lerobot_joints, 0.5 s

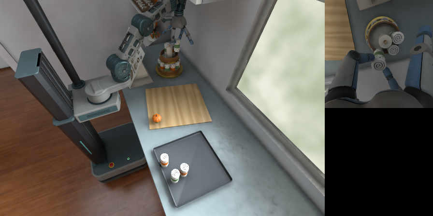R joints -8 -9 40 40 -1 99 -11, 676 167 1099, 0 0 -100, 87 50 0, 39, tips 0 -29 157, 121 0 141, 0 29 157, -118 0 143. Torso joints 589. Base. Camera 177 -813 1683, 22 59 -78, 93 -37 -2
{"j1.pos": -8.2, "j2.pos": -9.3, "j3.pos": 40.1, "j4.pos": 40.4, "j5.pos": -0.9, "j6.pos": 99.3, "j7.pos": -11.5, "grip.pos": 24, "thumb_x.pos": 0.0, "thumb_y.pos": -28.7, "thumb_z.pos": 157.3, "index_x.pos": 120.5, "index_y.pos": 0.0, "index_z.pos": 141.3, "middle_x.pos": 0.0, "middle_y.pos": 29.0, "middle_z.pos": 157.3, "ring_x.pos": -118.3, "ring_y.pos": 0.0, "ring_z.pos": 143.1, "t1.pos": 589.5, "forward.pos": 0.0, "left.pos": 0.0, "turn_left.pos": 0.0}

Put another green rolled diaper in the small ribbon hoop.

{"j1.pos": -6.8, "j2.pos": -12.7, "j3.pos": 36.6, "j4.pos": 53.6, "j5.pos": -2.3, "j6.pos": 89.6, "j7.pos": -8.1, "grip.pos": 22, "thumb_x.pos": 0.0, "thumb_y.pos": -27.2, "thumb_z.pos": 156.9, "index_x.pos": 120.3, "index_y.pos": 0.0, "index_z.pos": 140.5, "middle_x.pos": 0.0, "middle_y.pos": 26.1, "middle_z.pos": 156.6, "ring_x.pos": -118.2, "ring_y.pos": 0.0, "ring_z.pos": 143.2, "t1.pos": 589.6, "forward.pos": 0.1, "left.pos": 0.0, "turn_left.pos": 0.0}
